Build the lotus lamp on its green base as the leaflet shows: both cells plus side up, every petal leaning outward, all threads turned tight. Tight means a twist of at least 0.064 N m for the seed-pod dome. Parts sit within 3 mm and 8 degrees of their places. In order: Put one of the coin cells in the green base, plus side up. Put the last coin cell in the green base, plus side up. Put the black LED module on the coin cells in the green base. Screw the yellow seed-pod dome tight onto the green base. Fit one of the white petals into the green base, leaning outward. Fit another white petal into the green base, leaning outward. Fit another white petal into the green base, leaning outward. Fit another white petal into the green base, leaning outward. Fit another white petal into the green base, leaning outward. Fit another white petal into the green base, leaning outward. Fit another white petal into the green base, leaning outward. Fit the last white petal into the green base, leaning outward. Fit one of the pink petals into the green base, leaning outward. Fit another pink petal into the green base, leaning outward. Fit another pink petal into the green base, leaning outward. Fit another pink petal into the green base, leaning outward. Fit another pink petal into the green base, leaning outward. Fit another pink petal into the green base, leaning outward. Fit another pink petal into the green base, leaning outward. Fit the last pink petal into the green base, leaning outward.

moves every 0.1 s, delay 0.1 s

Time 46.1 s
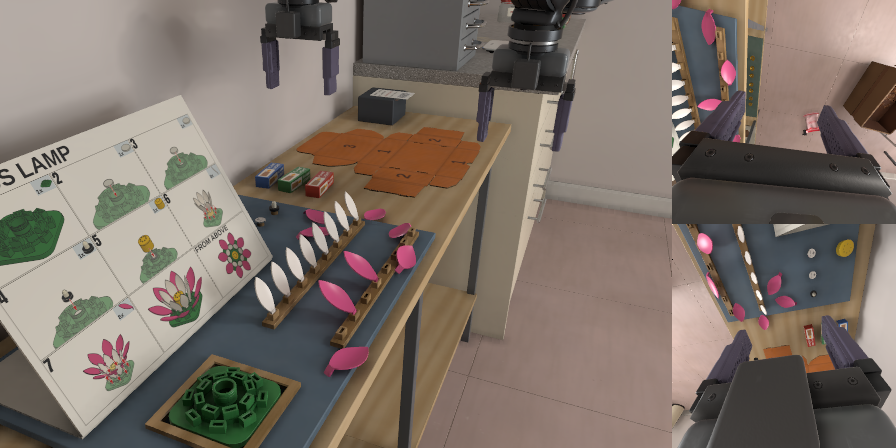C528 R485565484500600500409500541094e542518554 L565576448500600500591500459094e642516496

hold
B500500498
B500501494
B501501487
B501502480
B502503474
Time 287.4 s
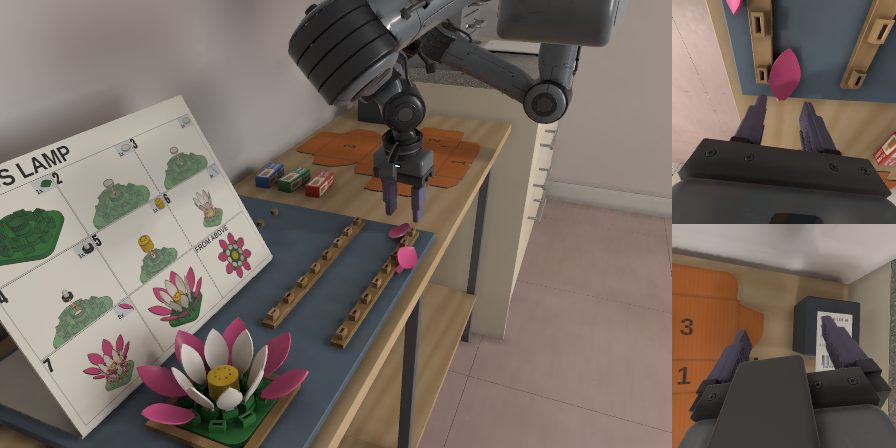C528 R526603641452579539520466592094e621594576 L532625488509599515414500551044e501537410

hold
L500500500
hold
L500500500500500500476
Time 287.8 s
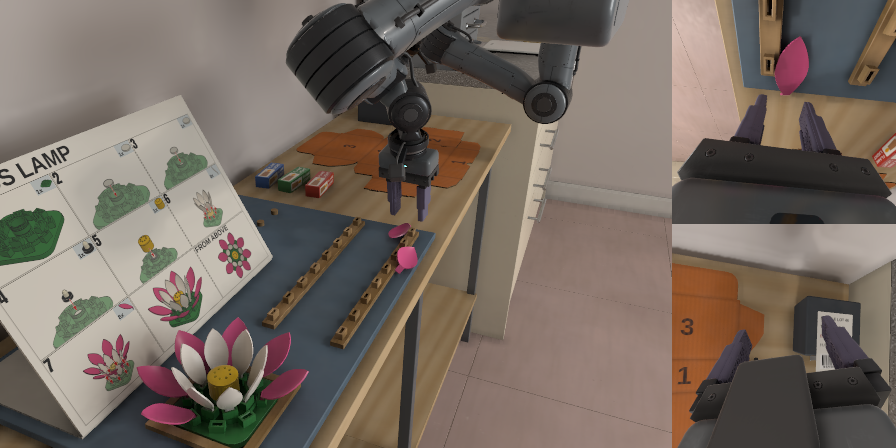C528 R526603641452579539520467592094e621594576 L533625489508599515412500548044e500539411

hold
hold
hold
hold
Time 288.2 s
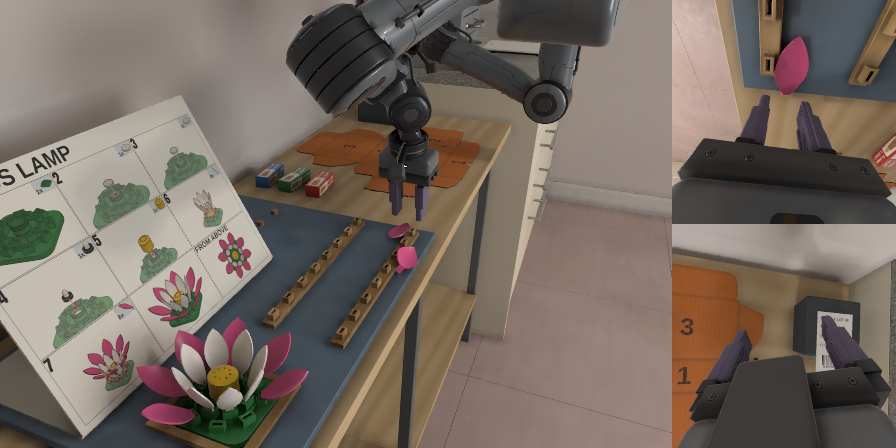C528 R526603641452579539520467592094e621594576 L533625489508599515412500548030e500539411

hold
hold
L500503500497500502500
L501507501493500504500
L501509502493500504500
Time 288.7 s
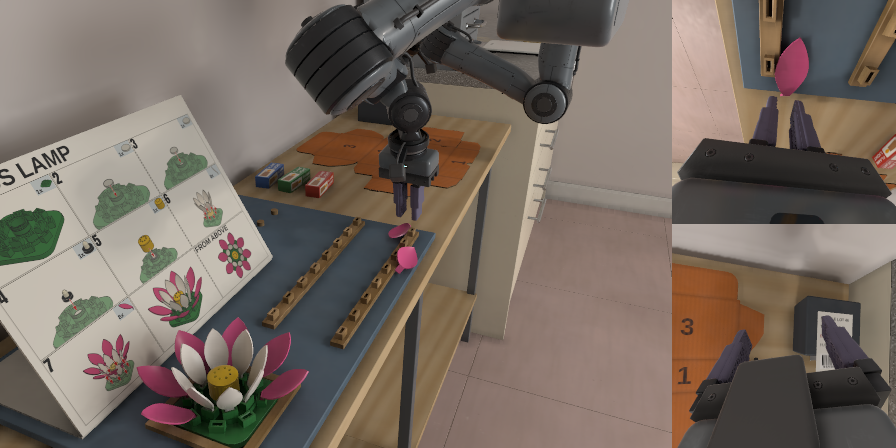C528 R526603641452579539520467592094e621594576 L533626489507599513412500548020e499540413

L500509502494500503500e488512527
L499508499e492503518
L499507499e496499508
Le498499503
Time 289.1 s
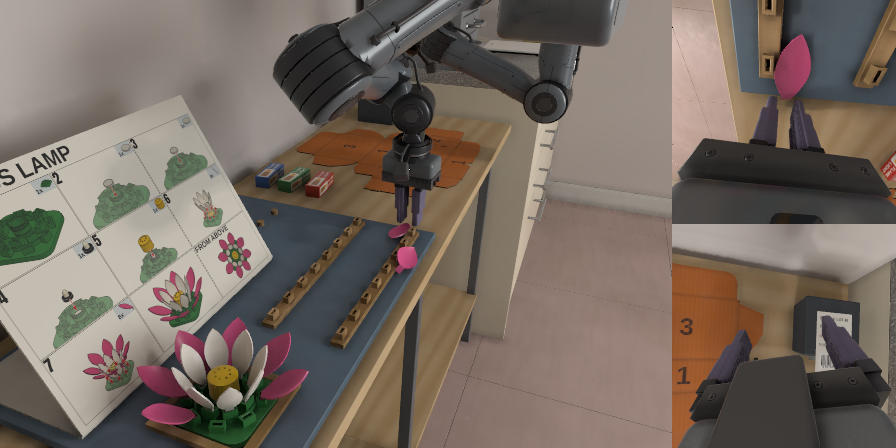C528 R526603641452579539520467592094e621594576 L533630490503600505412500548020e495546424

L500501500
L500501501500500500486
hold
hold
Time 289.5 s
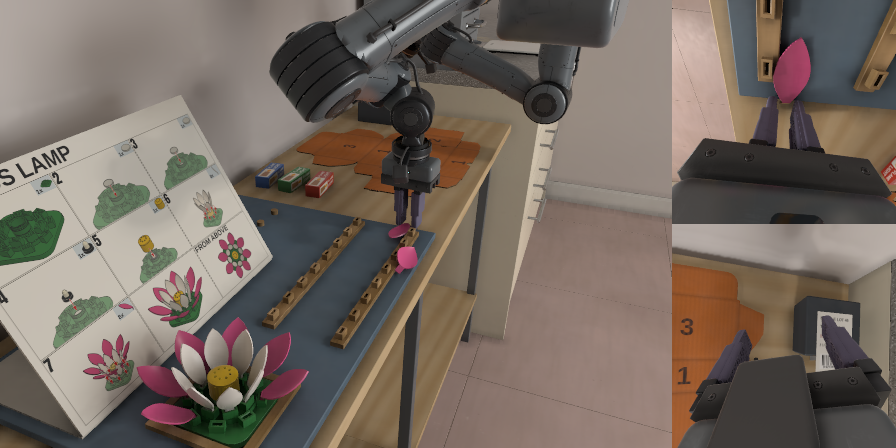C528 R526603641452579539520467592094e621594576 L533630489503600505412500548019e494545424

hold
hold
L501501499
L501499499
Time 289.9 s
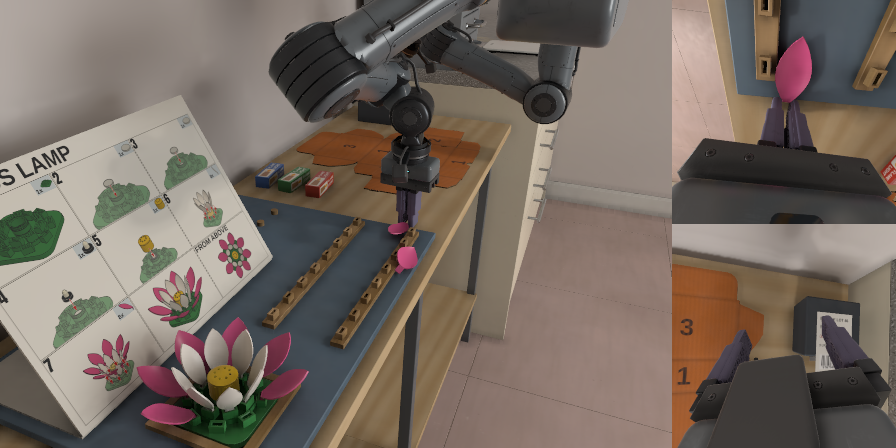C528 R526603641452579539520467592094e621594576 L533630490503600505412500548008e494545425

L501497499
L500493500
L500489501
L498489500e494491504
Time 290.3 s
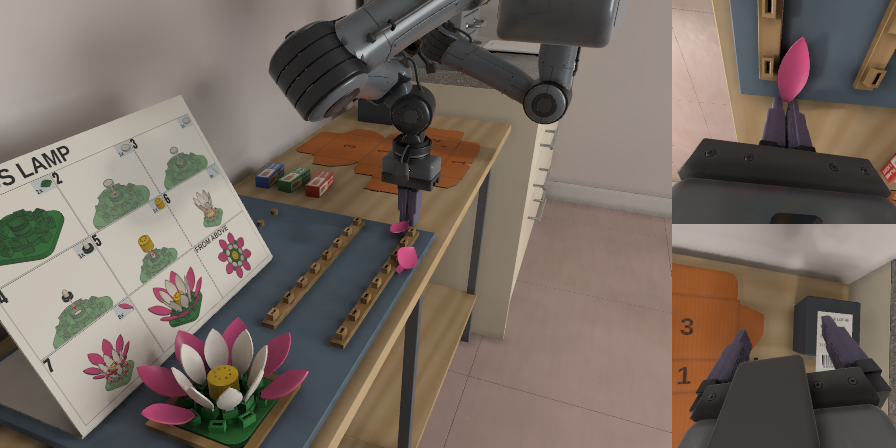C528 R526603641452579539520467592094e621595576 L533629489503600505412500548007e494545425

L494491499e494487500
L486492497e498484492
L478494496501500499500e504482482
L469496495e506480475
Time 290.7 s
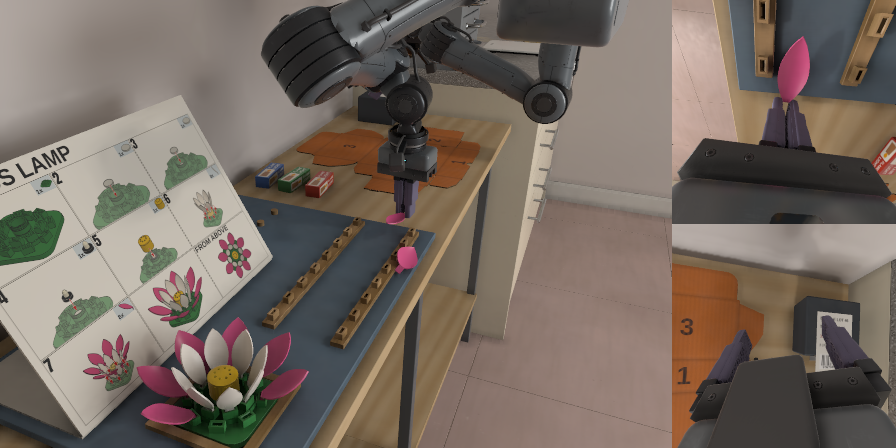C528 R526603641452579539520467592094e621594576 L531625489503600505412500548007e492540424

L461496493502500499500e509477474
L456497493503500499500e512478473
L454500493504500498500e514484476
L457504493504500498500
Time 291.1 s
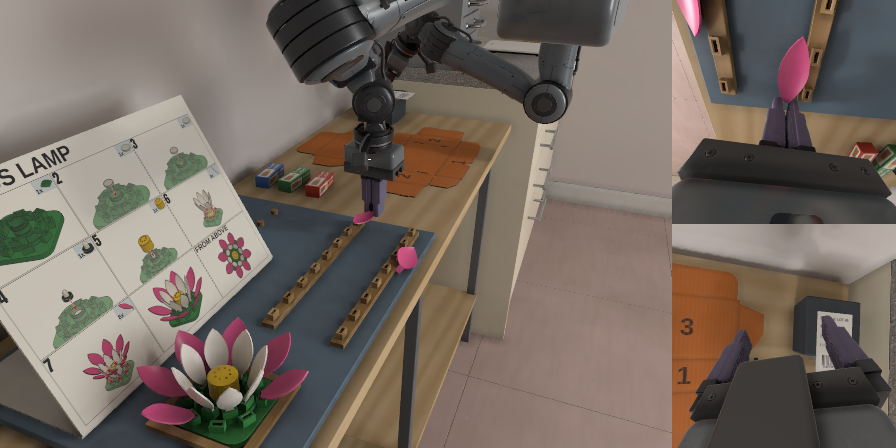C528 R526603641452579539520467592094e621594576 L514623486504600508412500548007e496531413

L460508494504500498500
L466509496503500499500
L474509497502500499500
L484509498
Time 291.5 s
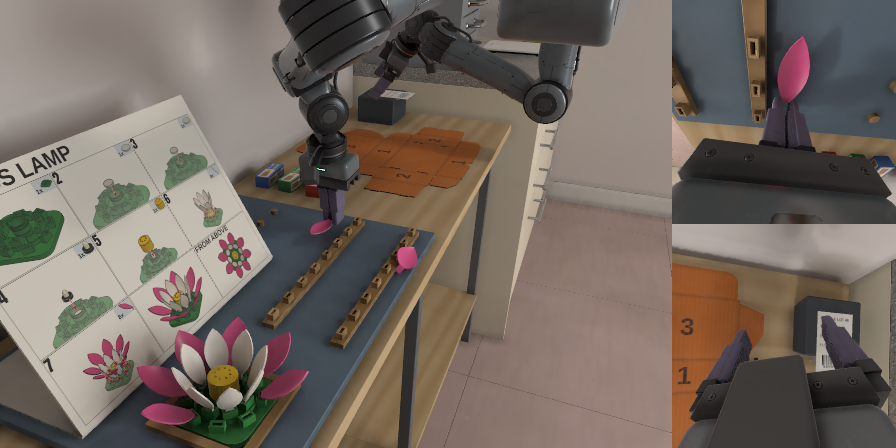C528 R526603641452579539520467592094e621594576 L497626484507599513412500548007e499527408

L493509499
L499507500
hold
hold
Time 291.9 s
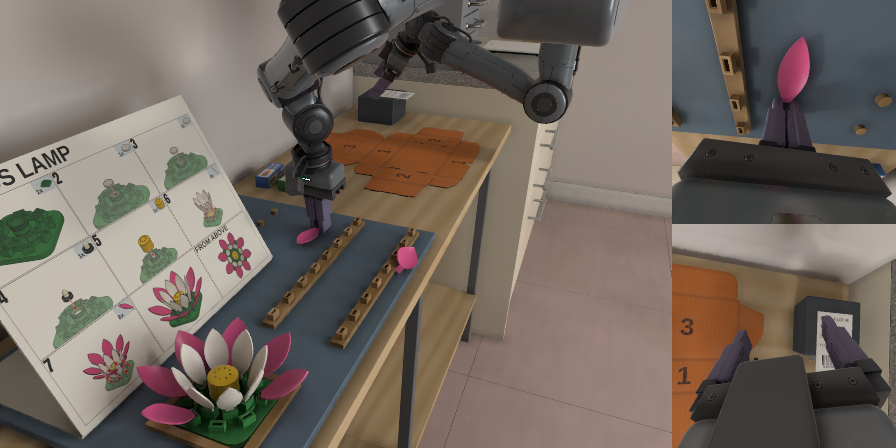C528 R526603641452579539520467592094e621594576 L492629483508599514412500548007e499528408

L500500500
hold
L500500500500500500513
hold
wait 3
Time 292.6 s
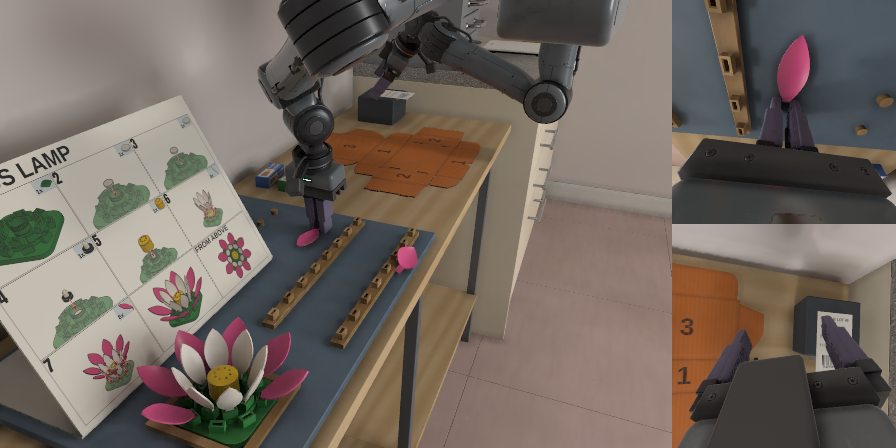C528 R526603641452579539520467592094e621594576 L492630483508599514412500548010e499528409

hold
L499496499500500500526
L498489496499500501500
L494487489497500502500
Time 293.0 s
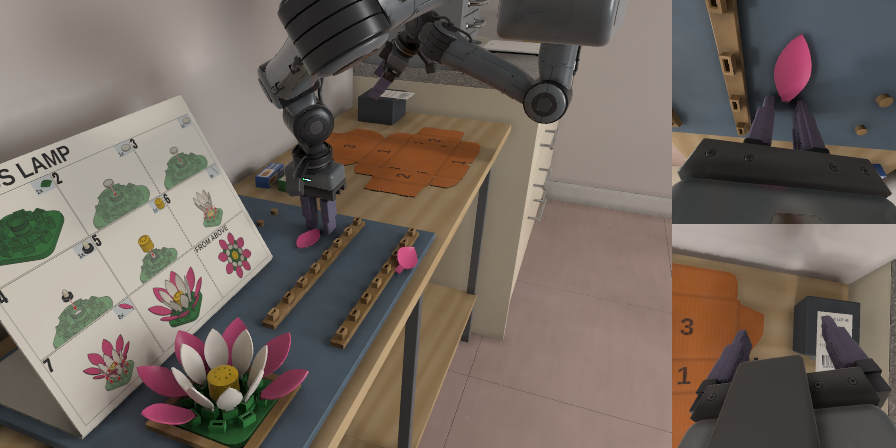C528 R526603641452579539520467592094e621594576 L492629483508599514412500548034e499528408

L490492482494500504500
L489497480492500504500
L490501482491500504500
L492502488493500504500
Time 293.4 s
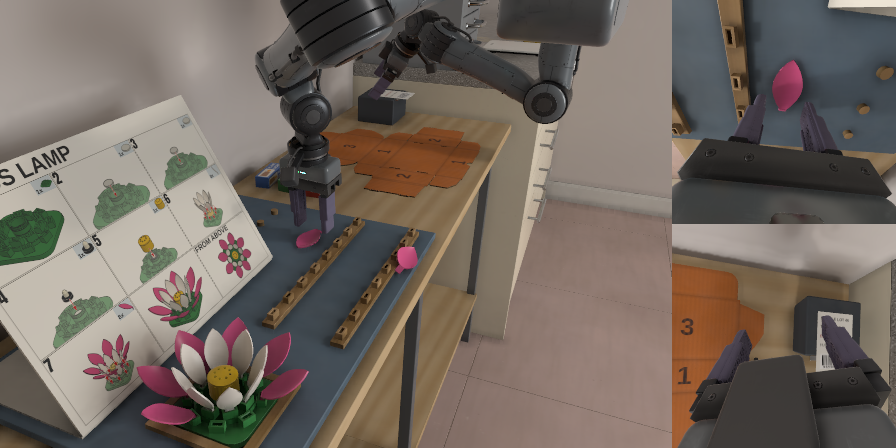C528 R526603641452579539520467592094e621594576 L489625476503600506412500548046e499526407

hold
hold
hold
L500506498
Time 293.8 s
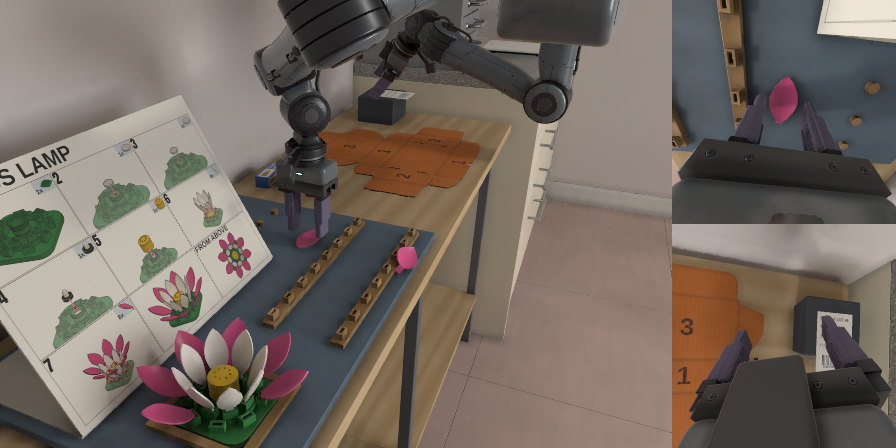C528 R526603641452579539520467592094e621594576 L487626473500600500412500548046e499526408

L499512496500501500500
L500512497
L500510499500500500483
hold
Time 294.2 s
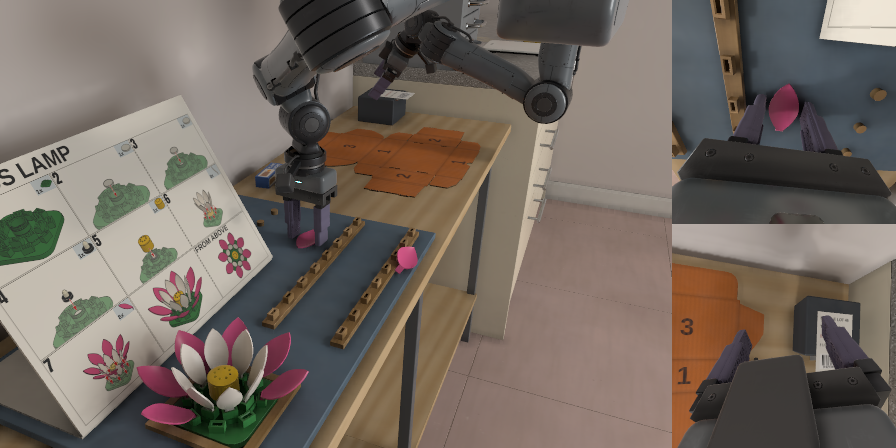C528 R526603641452579539520467592094e621594576 L486629472500600500413500549046e499527408

hold
hold
hold
L501501500
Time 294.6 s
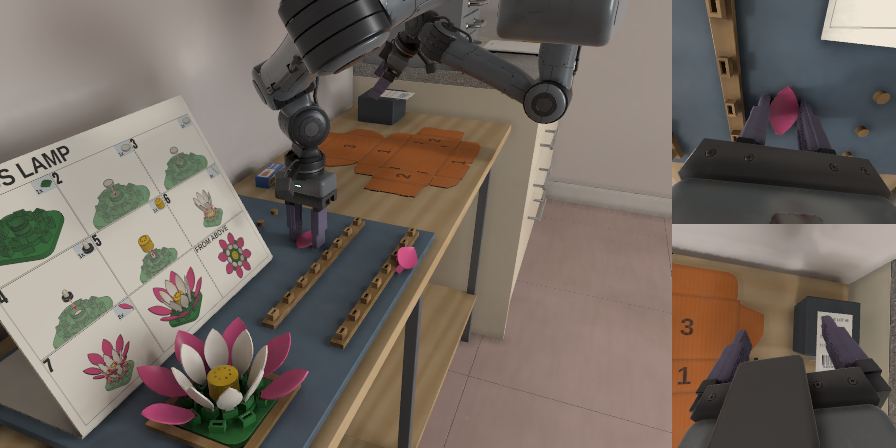C528 R526603641452579539520467592094e621594576 L486631472500600500413500549034e499528408

hold
L501498500
L501495500
L500492500
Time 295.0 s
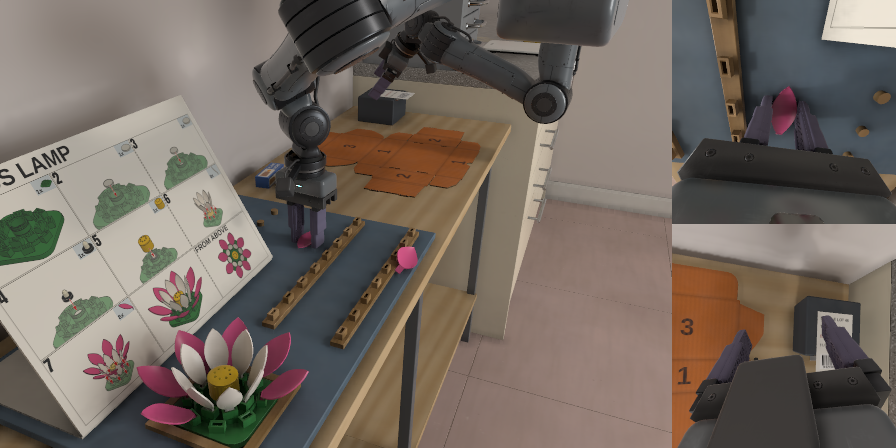C528 R526603641452579539520467592094e621594576 L487630472500600500413500549031e499528408

L499491499500501500500
L498490495498504501500
L496489488496508503500
L493487478493516505500
